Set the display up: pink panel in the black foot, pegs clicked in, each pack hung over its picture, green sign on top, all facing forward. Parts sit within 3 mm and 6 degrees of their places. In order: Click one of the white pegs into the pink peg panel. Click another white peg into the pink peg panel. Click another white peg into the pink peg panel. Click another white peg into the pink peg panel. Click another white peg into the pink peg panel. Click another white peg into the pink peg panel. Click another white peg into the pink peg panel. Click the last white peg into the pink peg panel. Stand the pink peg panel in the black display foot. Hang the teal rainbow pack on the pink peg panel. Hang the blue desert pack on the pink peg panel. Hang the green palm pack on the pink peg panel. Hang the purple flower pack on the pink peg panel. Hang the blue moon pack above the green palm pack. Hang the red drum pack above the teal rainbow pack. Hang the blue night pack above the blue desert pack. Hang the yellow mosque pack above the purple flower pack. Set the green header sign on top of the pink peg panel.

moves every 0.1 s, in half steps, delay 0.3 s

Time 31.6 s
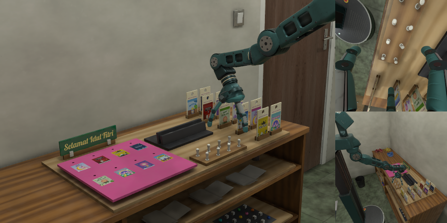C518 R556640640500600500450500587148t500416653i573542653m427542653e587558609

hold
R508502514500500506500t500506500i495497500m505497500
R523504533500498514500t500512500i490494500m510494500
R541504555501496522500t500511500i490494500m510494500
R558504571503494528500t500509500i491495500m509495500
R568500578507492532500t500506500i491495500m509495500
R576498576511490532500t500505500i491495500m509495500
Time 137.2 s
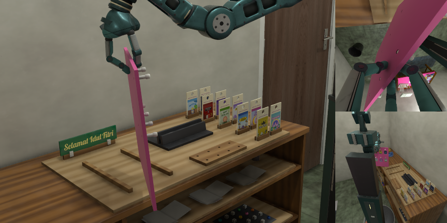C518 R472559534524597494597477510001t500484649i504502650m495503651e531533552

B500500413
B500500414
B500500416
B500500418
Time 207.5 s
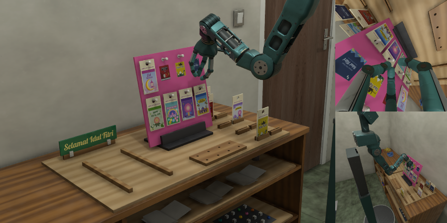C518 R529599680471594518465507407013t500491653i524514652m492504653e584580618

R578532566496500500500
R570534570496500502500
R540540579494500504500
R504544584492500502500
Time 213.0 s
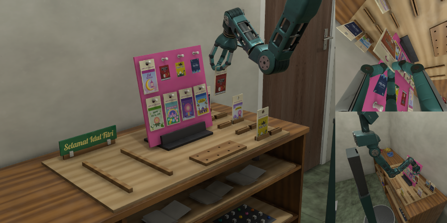C518 R547595696464593509466496406002t500491652i509505649m492505652e592578629

R416470440502500500500
R416470440502500502500
R416468440
R416470440502498502500
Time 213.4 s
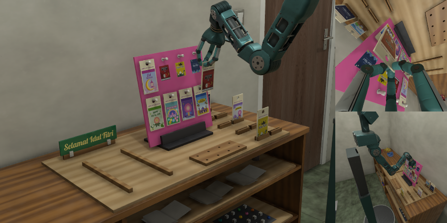C518 R531587682464593511467498406002t500491652i509505649m492505652e583577625

R416470440
R418470442
R417474454498498498500
R419480472494498494500
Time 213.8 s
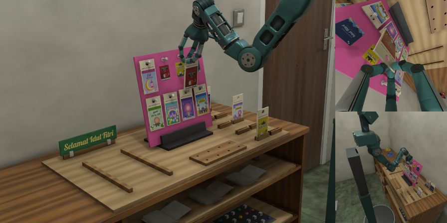C518 R513581670463592512467499406002t500491652i509505649m492505652e572573621

R440490496490500490500
R464498513488500490500
R486502514490500494500
R498500508496500498500
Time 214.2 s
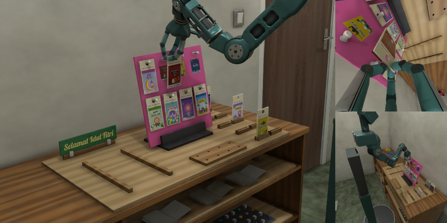C518 R496576661466593509468497405002t500491652i509505649m492505652e559564619

hold
hold
hold
hold
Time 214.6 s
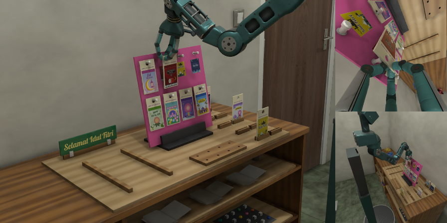C518 R493577664470595504467493406002t500491652i509505649m492505652e554558622

R496502504498500500500
R492504508494500500500
R490504512494500498500
R488502512
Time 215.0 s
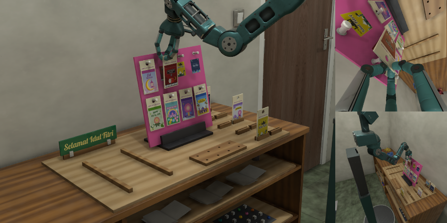C518 R493576663469595504467493406002t500491652i509505649m492505652e554558622

R488502512498500498500
R488504512496500498500
R490504512496500498500
R492504510498500498500
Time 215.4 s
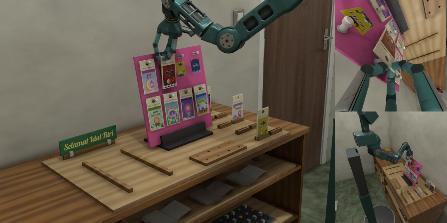C518 R491577666470595501467491406002t500491652i509505649m492505652e552556624

R496504506
hold
hold
hold
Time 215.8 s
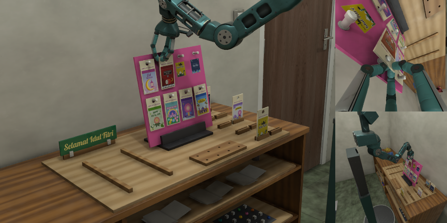C518 R489578668472596498467489406002t500491652i509505649m492505652e551553626

hold
Rt500501501i502501498m501499500
Ri508505499
Ri508505499m502499500
Rt500502500i508505498
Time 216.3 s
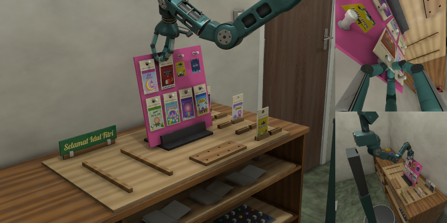C518 R489578668472596499467489406002t500491652i509505649m492505652e551553626

Rt500501500i511506501
Rt500500499i508505503m501500499
Rt500500499i504502504
Ri500500503
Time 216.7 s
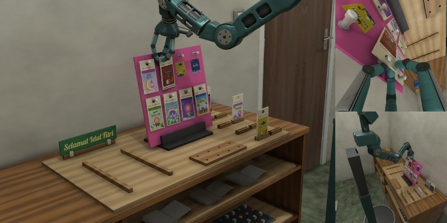C518 R489578668472596499467489406008t500492653i517510647m492504653e551553626

Ri499499503
hold
hold
hold
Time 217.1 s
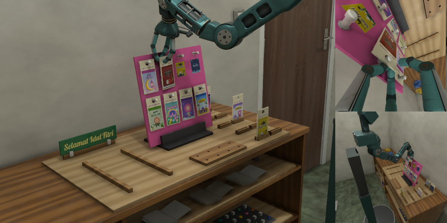C518 R489578668472596499467489406014t500491653i524514650m492504653e551553626

R500496500504504504500
R500492500510508508500
R500488500512510512500
R500486500514510514500
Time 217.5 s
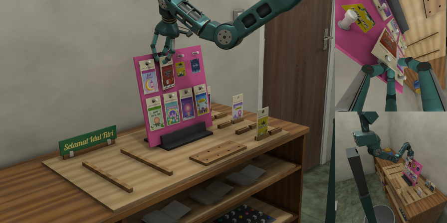C518 R489578668472596499467489406013t500491653i524514652m492504653e551553626

R502482500514508514500
R504478496514506512500
R520480483510504508500
R537490473506502504500
